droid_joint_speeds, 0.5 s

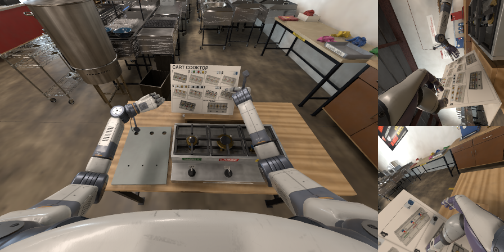R joints 36 16 -19 79 -13 -60 123, 772 -285 1055, 83 29 -47, 24 -96 -17, 96, tips 15 -13 123, 21 106 124, 4 107 125, -12 107 122, -28 104 102. L joints 26 22 -11 75 112 -54 -136, 679 157 1051, 85 -43 -31, 24 84 -49, 9, tips 15 -30 124, 16 -64 125, 6 -44 75, -10 -40 66, -22 -39 60. Torso joints 819. Base. Head 0 52. Camera 125 0 1524, 62 0 -79, 0 -100 0

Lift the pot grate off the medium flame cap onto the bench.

[0.13, -0.09, -0.07, -0.25, -0.07, 0.09, 0.08, 0.00, 0.000, 0.000, 0.000, 0.000, 0.000, 0.000, 0.000, 0.000, 0.000, 0.000, 0.000, 0.000, 0.000, 0.000, 0.000, 0.00, 0.00, 0.00, 0.00, 0.00, 0.00, 0.00, 0.90, 0.000, 0.000, 0.000, 0.000, 0.000, 0.000, 0.000, 0.000, 0.000, 0.000, 0.000, 0.000, 0.000, 0.000, 0.000, 0.000, 0.000, 0.000, 0.000, 0.00, 0.00]
